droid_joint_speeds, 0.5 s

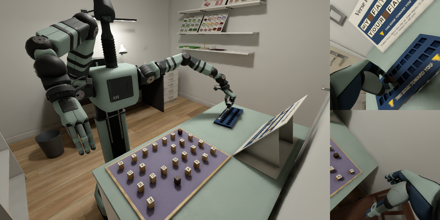R joints 159 -18 -46 114 -49 -16 1, 482 -291 303, 0 0 -100, 100 0 0, 81, tips 13 -10 103, 18 89 104, 3 90 105, -11 90 102. L joints 150 68 -18 63 8 -29 -65, 437 678 87, -1 0 -100, -98 -19 1, 7, tips 13 -25 104, 13 -52 105, 6 -38 52, -8 -36 47. Torso joints 691. Base. Camera 885 -354 561, -67 59 -45, 67 74 -1

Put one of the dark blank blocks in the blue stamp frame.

[0.00, 0.00, 0.00, 0.00, 0.00, 0.00, 0.00, 0.00, 0.000, 0.000, 0.000, 0.000, 0.000, 0.000, 0.000, 0.000, 0.000, 0.000, 0.000, 0.000, -0.20, 0.00, 0.16, -0.03, -0.02, 0.07, 0.07, 1.00, -0.002, 0.006, 0.002, -0.001, -0.005, 0.004, 0.000, 0.000, 0.000, 0.000, 0.000, 0.000, 0.000, 0.000, 0.000, 0.000]
